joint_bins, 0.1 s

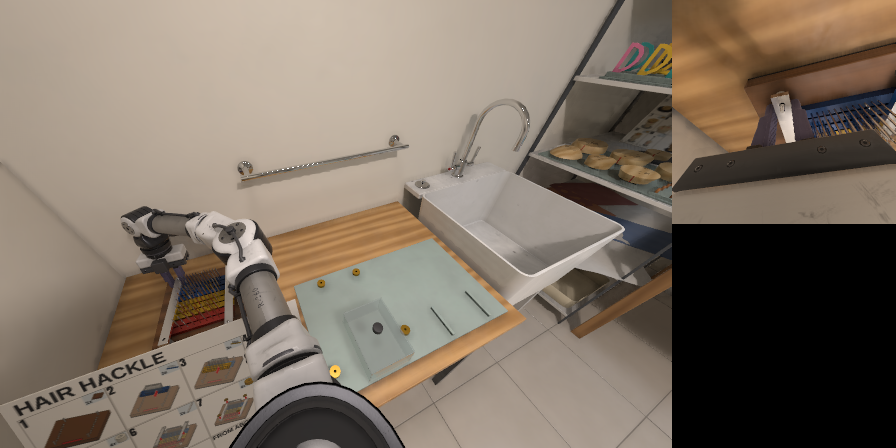R joints -12 90 -102 50 106 -86 52, 746 401 813, -17 -2 -99, 16 -99 0, 21. Torso joints 618. Base. Camera 252 -16 1418, 74 -14 -66, -18 -98 0

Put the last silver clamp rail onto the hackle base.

129 129 127 131 126 129 130 1 128 128 128 128
